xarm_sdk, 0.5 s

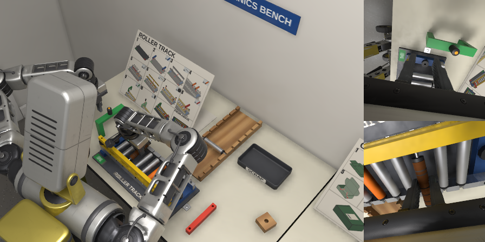R 410 67 75, 16 -3 -99, 17 99 0, 19. L 408 266 167, 0 0 -100, 98 -17 0, 32. Base. Camera -204 -545 1208, 55 37 -75, 57 -82 0
right.set_servo_cartesian([409.8, 67.1, 75.4, -179.9, 9.6, 170.1])
right.set_gripper_position(143)
left.set_servo_cartesian([407.5, 265.6, 166.8, -180.0, 0.0, 79.9])
left.set_gripper_position(248)
base.move(0.0, 0.0, 0.0)

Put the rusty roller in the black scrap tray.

right.set_servo_cartesian([444.9, 21.2, 121.2, -177.7, 8.4, 179.9])
right.set_gripper_position(71)
left.set_servo_cartesian([407.6, 265.7, 166.8, -180.0, 0.0, 79.9])
